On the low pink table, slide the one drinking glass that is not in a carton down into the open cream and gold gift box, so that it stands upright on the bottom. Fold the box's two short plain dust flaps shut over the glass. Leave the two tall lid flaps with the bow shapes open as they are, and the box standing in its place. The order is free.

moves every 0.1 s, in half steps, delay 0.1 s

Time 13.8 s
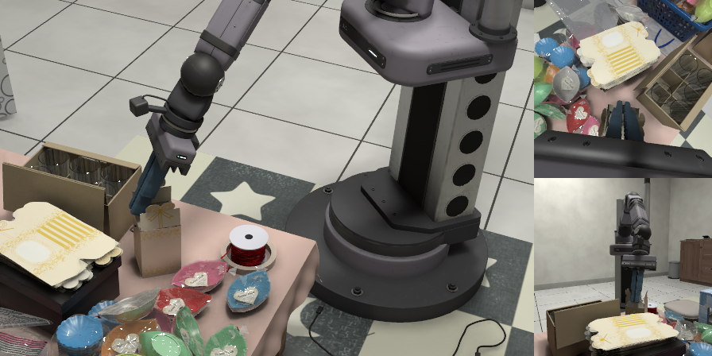C535 R454738562461591488469500595005e521621611

R506518502
R502512501
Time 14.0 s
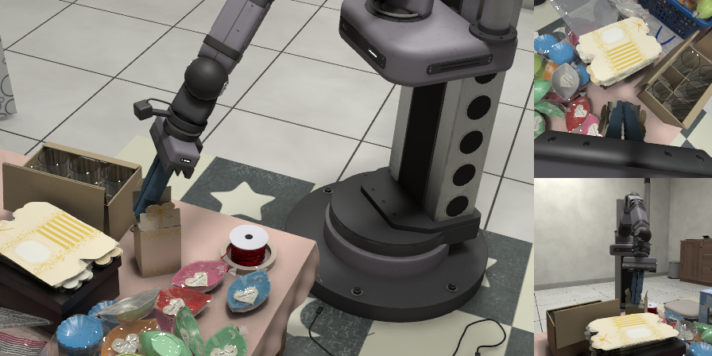C535 R455740563461591488469500595005e522621611

hold
R500504500
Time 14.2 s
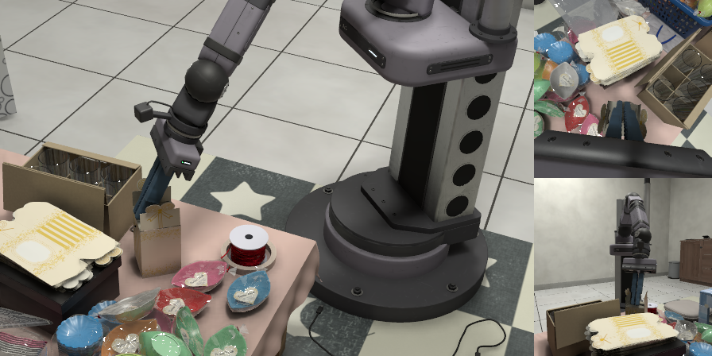C535 R455740563461591487469500595005e521622610

hold
R500500500
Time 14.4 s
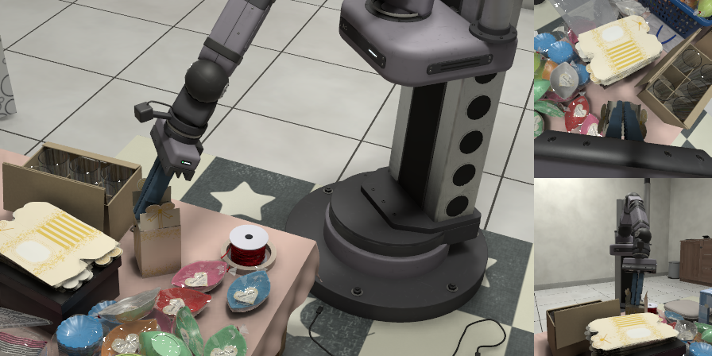C535 R455740563461591487469500595005e521622610

R508476503
R516448505
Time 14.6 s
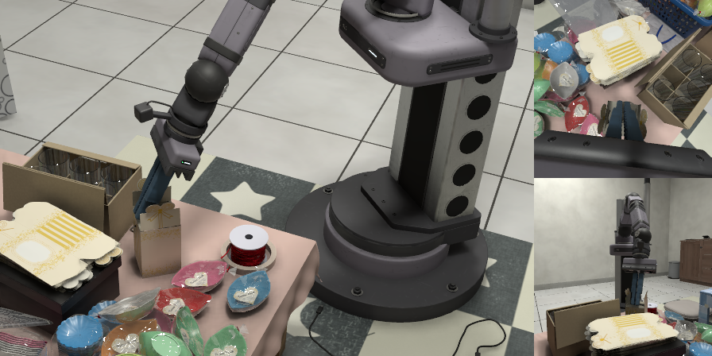C535 R455740563461591488469500595005e521622610

R525418506
R530406510501500498539
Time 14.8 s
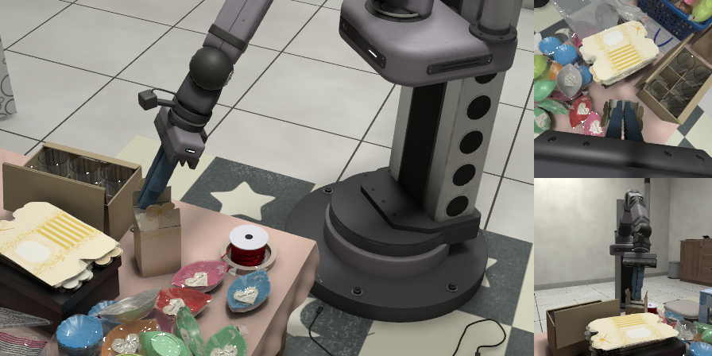C535 R457733563461591487469500595005e523617612

R532400511
R532406511500500500540
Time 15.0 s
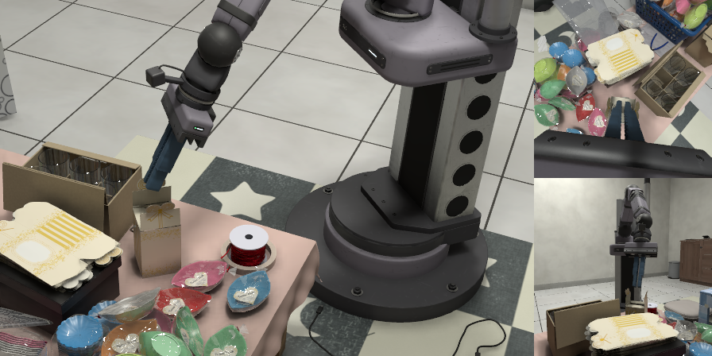C535 R461722564461591487469500595023e527609615

R524426508500500500540
R515448506501500498536
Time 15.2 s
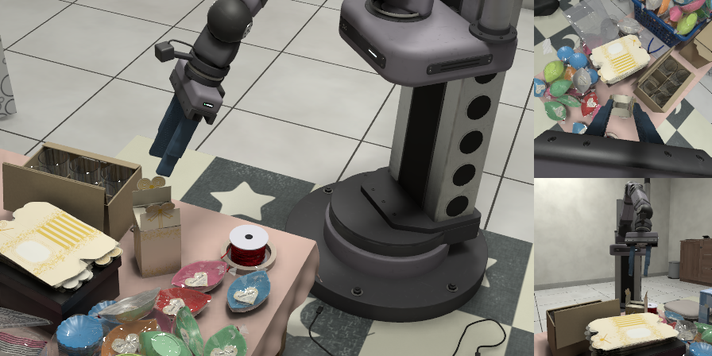C535 R464712565461591487469500595062e532602618

R508474503
hold
